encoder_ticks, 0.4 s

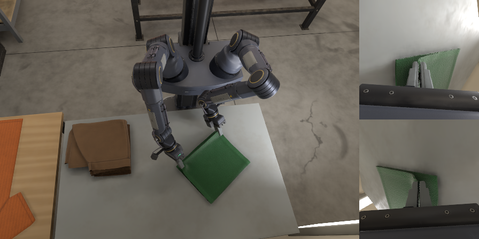R joints -1 56 -14 106 -58 -20 -76, 541 -147 842, 48 36 -80, -64 -48 -60, 3. L joints -14 72 21 121 -108 73 75, 387 78 841, 48 36 -80, 64 48 60, 3. Torso joints 591. Base. Camera 856 -237 1998, -44 9 -89, 11 99 4
2038,2691,1893,3254,1393,1817,1186,3,1893,2868,2282,3422,815,2883,2900,3,591,0,0,2048

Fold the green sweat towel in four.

2027,2709,1865,3256,1404,1787,1182,1,1887,2889,2278,3417,806,2887,2917,2,590,0,0,2048
